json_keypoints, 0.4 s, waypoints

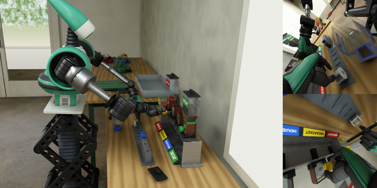R 530 66 907, 100 4 4, -1 76 -64, 14, tips 15 26 124, 15 66 125, 6 45 64, -10 42 57, -22 42 52. L 388 213 823, 21 -11 -97, -2 99 -11, 8, tips 15 -31 125, 15 -63 126, 7 -44 74, -10 -40 66, -21 -39 60. Base. Camera 196 -1385 1484, 13 95 -30, 99 -13 2
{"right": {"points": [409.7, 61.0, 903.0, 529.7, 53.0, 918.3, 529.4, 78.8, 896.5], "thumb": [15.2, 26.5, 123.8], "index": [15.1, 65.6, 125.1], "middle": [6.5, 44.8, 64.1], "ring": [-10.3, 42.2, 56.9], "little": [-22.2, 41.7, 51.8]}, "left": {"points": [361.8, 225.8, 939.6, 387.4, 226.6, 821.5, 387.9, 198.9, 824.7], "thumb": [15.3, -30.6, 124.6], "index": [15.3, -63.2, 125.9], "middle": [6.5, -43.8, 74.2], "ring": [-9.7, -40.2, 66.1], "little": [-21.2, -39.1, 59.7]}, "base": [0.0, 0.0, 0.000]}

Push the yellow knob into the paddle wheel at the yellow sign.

{"right": {"points": [439.8, 58.0, 904.6, 559.6, 54.9, 915.5, 559.5, 70.1, 902.6], "thumb": [20.4, 69.3, 103.3], "index": [24.1, 22.5, 100.2], "middle": [6.5, 44.8, 63.1], "ring": [-10.3, 43.2, 55.9], "little": [-21.2, 41.7, 50.8]}, "left": {"points": [363.5, 226.0, 939.1, 388.9, 226.9, 820.9, 389.4, 199.0, 824.2], "thumb": [15.2, -31.0, 124.8], "index": [15.3, -63.1, 125.9], "middle": [6.5, -43.8, 74.4], "little": [-21.1, -39.4, 59.7]}, "base": [0.1, 0.0, 0.000]}
